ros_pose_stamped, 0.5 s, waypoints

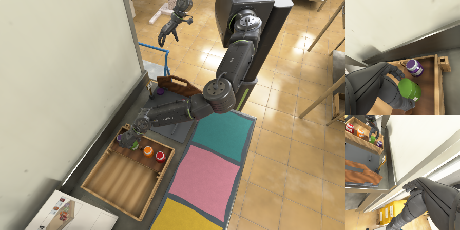R 378 -29 222, 0 0 -100, 92 39 0, 81, tips 13 -10 103, 18 89 104, 3 90 105, -11 90 102, -24 88 86. L 584 497 79, -1 0 -100, -96 -29 1, 54, tips 13 -6 105, 20 -73 106, 5 -73 105, -8 -34 55, -18 -33 49. Base. Camera 381 839 857, 0 -53 -85, -100 5 -3
right_pose: {position: {x: 0.3784, y: -0.0289, z: 0.2225}, orientation: {x: 0.552, y: 0.834, z: -0.001, w: 0.001}}
right_gripper: {position: 0.0806}
right_thumb: {thumb_x: 0.0125, thumb_y: -0.0104, thumb_z: 0.1033}
right_index: {index_x: 0.0177, index_y: 0.0890, index_z: 0.1043}
right_middle: {middle_x: 0.0033, middle_y: 0.0896, middle_z: 0.1053}
right_ring: {ring_x: -0.0105, ring_y: 0.0899, ring_z: 0.1022}
right_little: {little_x: -0.0237, little_y: 0.0879, little_z: 0.0858}
left_pose: {position: {x: 0.5842, y: 0.4967, z: 0.0793}, orientation: {x: 0.804, y: -0.595, z: -0.004, w: 0.002}}
left_gripper: {position: 0.0541}
left_thumb: {thumb_x: 0.0127, thumb_y: -0.0062, thumb_z: 0.1047}
left_index: {index_x: 0.0198, index_y: -0.0729, index_z: 0.1056}
left_middle: {middle_x: 0.0054, middle_y: -0.0728, middle_z: 0.1055}
left_ring: {ring_x: -0.0081, ring_y: -0.0338, ring_z: 0.0554}
left_little: {little_x: -0.0182, little_y: -0.0332, little_z: 0.0494}
base: {forward: 0.0000, left: 0.0000, turn_left: 0.000}

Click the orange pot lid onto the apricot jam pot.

right_pose: {position: {x: 0.3785, y: -0.0287, z: 0.2225}, orientation: {x: 0.552, y: 0.834, z: -0.001, w: 0.001}}
left_pose: {position: {x: 0.5580, y: 0.4786, z: 0.1149}, orientation: {x: 0.771, y: -0.636, z: -0.003, w: 0.001}}
left_gripper: {position: 0.0575}
left_thumb: {thumb_x: 0.0127, thumb_y: -0.0045, thumb_z: 0.1047}
left_index: {index_x: 0.0203, index_y: -0.0745, index_z: 0.1056}
left_middle: {middle_x: 0.0049, middle_y: -0.0744, middle_z: 0.1055}
left_ring: {ring_x: -0.0081, ring_y: -0.0338, ring_z: 0.0551}
left_little: {little_x: -0.0173, little_y: -0.0333, little_z: 0.0501}
